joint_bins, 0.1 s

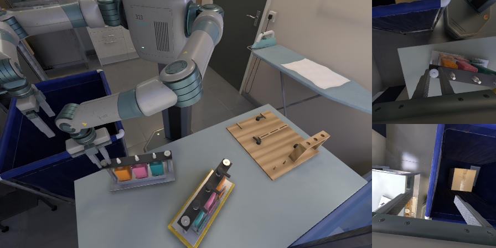R joints 85 57 -93 109 -95 84 -83, 565 -341 229, 0 0 -100, -70 -71 0, 128. L joints 88 7 -107 79 92 -72 -62, 635 -37 172, 0 0 -100, -72 69 0, 25. Torso joints 861. Base. Camera 865 381 789, -64 -20 -74, -30 95 1

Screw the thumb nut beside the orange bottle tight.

128 128 128 128 128 128 128 255 128 128 128 128 128 128 139 41 128 128 128 128
